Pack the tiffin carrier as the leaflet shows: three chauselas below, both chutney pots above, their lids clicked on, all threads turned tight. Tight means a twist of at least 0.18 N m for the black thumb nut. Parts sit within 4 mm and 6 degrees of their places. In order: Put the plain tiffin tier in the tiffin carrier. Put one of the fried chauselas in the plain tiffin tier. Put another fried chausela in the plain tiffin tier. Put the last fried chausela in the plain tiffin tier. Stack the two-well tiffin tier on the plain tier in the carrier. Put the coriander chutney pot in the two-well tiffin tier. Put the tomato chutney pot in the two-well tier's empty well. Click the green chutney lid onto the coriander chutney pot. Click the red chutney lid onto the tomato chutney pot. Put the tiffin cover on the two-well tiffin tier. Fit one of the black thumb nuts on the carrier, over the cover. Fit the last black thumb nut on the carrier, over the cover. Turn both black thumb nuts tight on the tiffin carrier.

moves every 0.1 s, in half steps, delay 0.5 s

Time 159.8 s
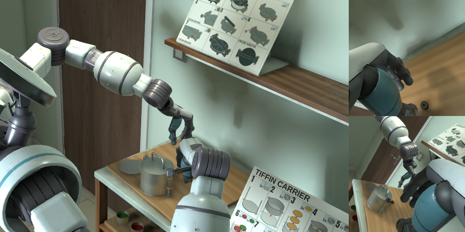C528 R525711569494591542488458590033t522531653i534584654m509585654e513755450 L524755688499600499433499426038t521471653i534413655m509413654e400673708

L503556510502466501500e546524484
L501560508502466501500
L501556508502472501500
L501552506500482500500
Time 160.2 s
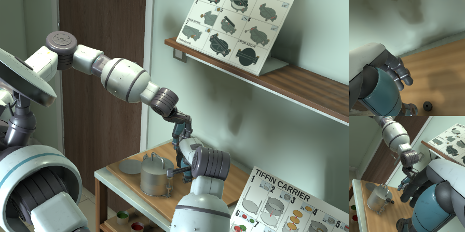C528 R525711569494591542488458590033t522531653i534584654m509585654e514755450 L525763693500600499456499410038t521471653i534413655m509413654e407676706

L500536503500490500500
L500516500
hold
L498500499
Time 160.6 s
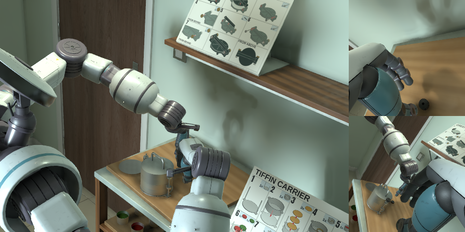C528 R525711569494591542488458590033t522531653i534584654m509585654e514755450 L525775695500600499481499402038t521471653i534413655m509413654e416683703

hold
hold
L500520500e507504497
L503538500500502500500e510514497
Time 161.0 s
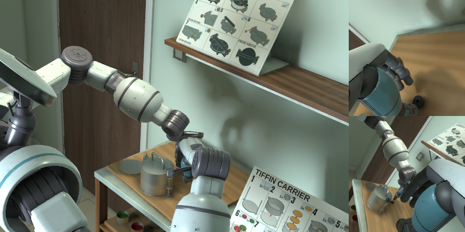C528 R525711569494591542488458590033t522531653i534584654m509585654e514755450 L526783696499600499490499400038t521471653i534413655m509413654e420688702

L503544500e510520497
L502538501t500498500i500502500m500501500
L500534500t500494500i500506500m500505500
L498530499t500491500i500509500m500508500
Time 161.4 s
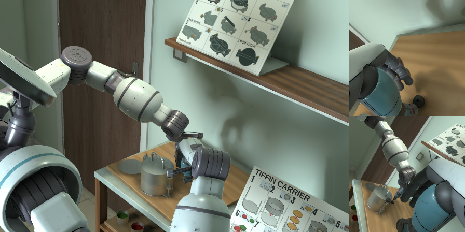C528 R525711569494591542488458590033t522531653i534584654m509585654e513756450 L525783696499600500490499400038t521471653i534413655m509413654e420688702

L500516500t500490500i500506500m500510500
Lt500497500i500506500m500504500
Lt500497500i500504500m500504500
Lt501498499i500503499m500501499
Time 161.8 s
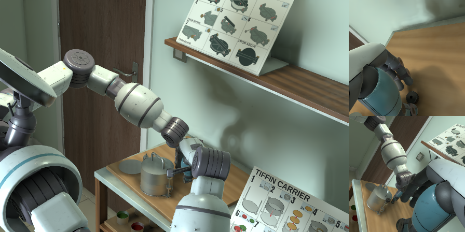C528 R525711569494591542488458590033t522531653i534584654m509585654e514755450 L526791696499600499489499401037t521471653i534413655m509413654e422692702

Lt501492498i499503499m499503499
Lt501488496i499504498m499504498
Lt501489497
Lt501489497i499506498m500505498
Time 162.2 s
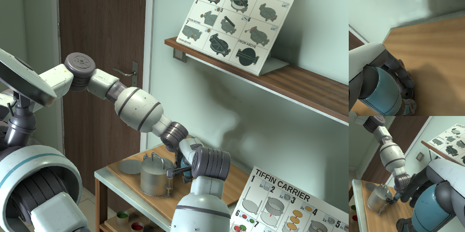C528 R525711569494591542488458590033t522531653i534584654m509585654e514756450 L526795696499600500489499401020t521462653i534421655m509422654e422695702

L500496500i499507498
L500480500t501490498
L498458499
L496434499500498500500e489458502
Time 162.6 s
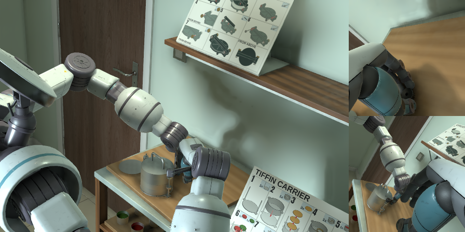C528 R525711569494591542488458590033t522531653i534584654m509585654e514756450 L526795696499600500489499401018t521461653i534422655m509422654e422695702

L492420497500496500500e487448501
L492408494500496500500
L489406495499494502500
L488404496499494502500e480450501
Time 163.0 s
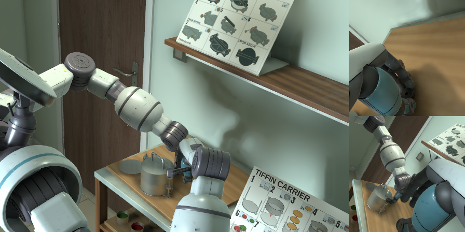C528 R525711569494591542488458590033t522531653i534584654m509585654e514756450 L526794696499600500489499401017t521461653i534423654m509423654e422694702

L483408493500496500500e481446499
L458430483502494501500
L434456473499494502500
L417482468499494502500e447484519
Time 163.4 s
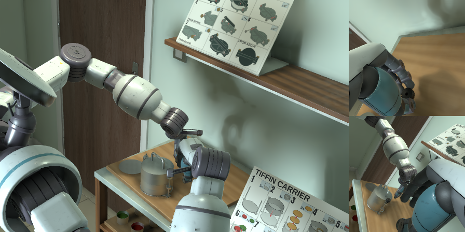C528 R525711569494591542488458590033t522531653i534584654m509585654e513756450 L524777695500600500491500400017t521461653i534423654m509423654e418684703

L411494466499494502500e446484518
L409502465e446490518
L417504465499496502500e452496515
L443516477499496502500
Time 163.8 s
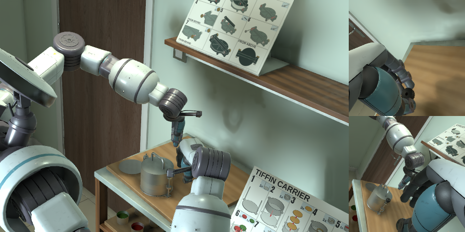C528 R525711569494591542488458590033t522531653i534584654m509585654e514756450 L519758693500600500496500400017t521461653i534423654m509423654e413674703

L469530488
L491522496
L498510499
L500502500500498503500
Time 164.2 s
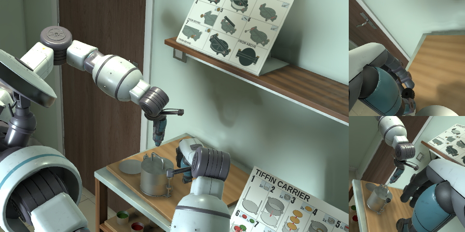C528 R525711569494591542488458590033t522531653i534584654m509585654e514756450 L500756686500600500499500400017t521461653i534423654m509423654e400671707

hold
hold
L501510498
L502518497
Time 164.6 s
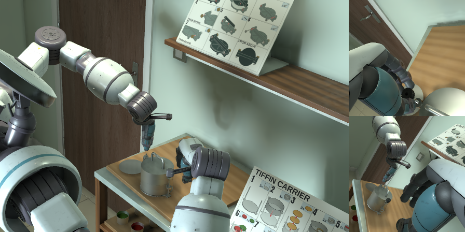C528 R525711569494591542488458590033t522531653i534584654m509585654e514756450 L492759682500600499501499400017t521461653i534423654m509423654e396673709

L502522497
L502520497
L498514499
L497508500
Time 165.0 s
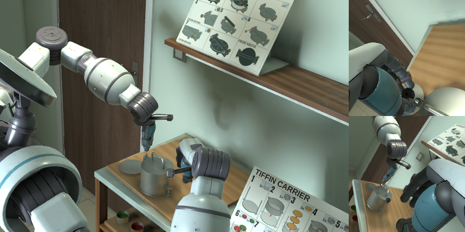C528 R525711569494591542488458590033t522531653i534584654m509585654e514756450 L492759682499600500502500400017t521461653i534423654m509423654e397673709

L498506503
L497508505
L497508505e497498500
L499506502
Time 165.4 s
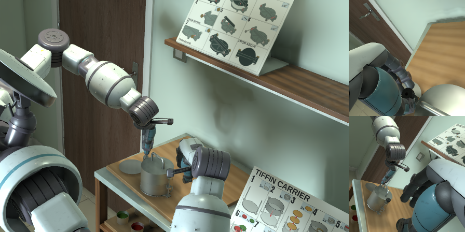C528 R525711569494591542488458590033t522531653i534584654m509585654e514756450 L492764681499600500502500400017t521461653i534423654m509423654e399675709

L501504498
L501508498498504499500
L501506498498520499500
L500506500500540500500
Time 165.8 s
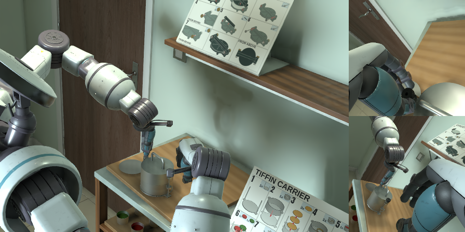C528 R525711569494591542488458590033t522531653i534584654m509585654e514756450 L492765682499600500502500400017t521461653i534423654m509423654e398676709

L499506502500560500500e442498516
L497506500498574499500
L497502500500578497500e414502517
L499504502497578498500
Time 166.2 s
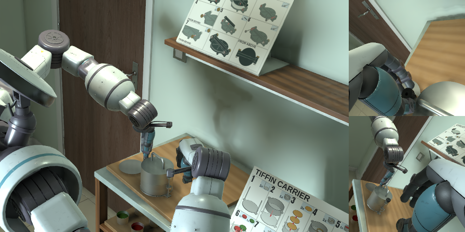C528 R525711569494591542488458590033t522531653i534584654m509585654e513756450 L492767682499600499501499400017t521461653i534423654m509423654e398676710

L499504502497580498500e412514514
L499504502497580498500
L499504502498578499500e435508505
L499504502497574498500
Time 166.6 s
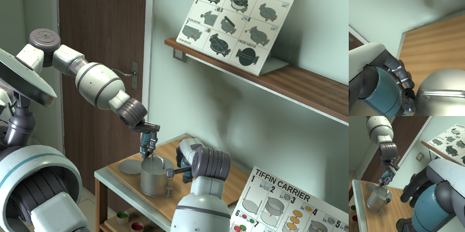C528 R525711569494591542488457590033t522531653i534584654m509585654e513756450 L492768682498600500460499408017t521461653i534423654m509423654e387676713

L500504500496564499500e468496500
L500504500497552500500
L500504500498532499500
Lt500489497m500504499
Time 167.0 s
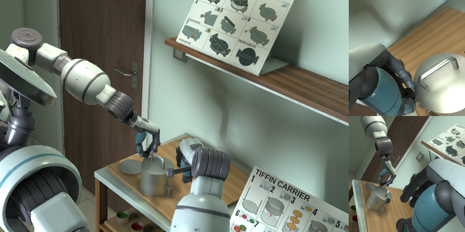C528 R525711569494591542488457590033t522531653i534584654m509585654e514756450 L491768682498600500415499447017t521461653i534423654m509423654e369678715

L500504500
hold
R500502503 Lt500492498i499505499m500503499
R498512523496502502500 Lt500497499i500502499m500501499
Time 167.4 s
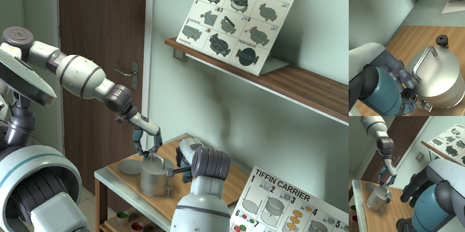C528 R525711569494591542488458590033t522531653i534584654m509585654e514756450 L491768682498600500400498493017t521461653i534423654m509423654e362677715

R497524549492502504500 Lt501500500i500499500m500499500
R496536575489502505500 Lt500501500
R493544593488504506500e545466540 Li500499500m500499500
R493548600485506507500e552486569 L502502501497488500500t500501500i500499500m500499500
